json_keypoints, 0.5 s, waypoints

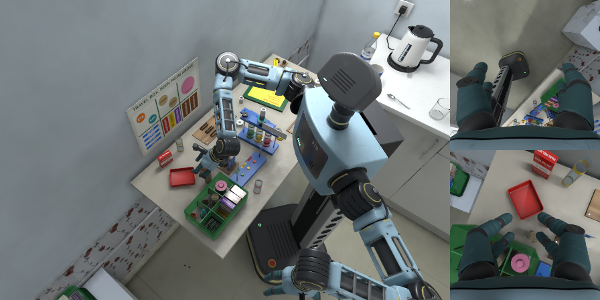R 479 -140 141, 45 -26 -85, -49 -87 0, 38, tips 18 -27 131, 19 27 131, -19 27 131, -19 -27 131. L 322 400 319, 0 -1 -100, 94 -34 0, 112, tips 19 66 131, 19 -66 131, -19 -66 131, -19 66 131. Base. Camera 546 508 1190, -15 -55 -82, -97 24 1
{"right": {"points": [424.6, -109.0, 243.1, 493.3, -114.7, 140.8, 464.8, -165.1, 140.8], "thumb": [18.2, -26.9, 130.8], "index": [18.6, 27.2, 131.3], "middle": [-18.6, 27.0, 131.3], "ring": [-18.6, -26.7, 131.2]}, "left": {"points": [322.9, 401.3, 438.6, 384.3, 377.1, 318.7, 260.6, 422.5, 318.6], "thumb": [18.6, 66.1, 131.0], "index": [18.6, -66.1, 131.0], "middle": [-18.6, -66.1, 131.0], "ring": [-18.6, 66.1, 131.0]}, "base": [0.0, 0.0, 0.000]}

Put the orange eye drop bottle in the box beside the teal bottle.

{"right": {"points": [386.7, -213.5, 225.0, 455.2, -162.9, 135.7, 471.6, -218.6, 135.5], "thumb": [18.2, -26.4, 130.8], "index": [18.6, 27.3, 131.3], "middle": [-18.6, 27.1, 131.3], "ring": [-18.6, -26.8, 131.1]}, "left": {"points": [322.8, 400.8, 438.9, 384.1, 376.9, 318.8, 260.4, 422.3, 318.9]}, "base": [0.1, 0.1, 0.000]}
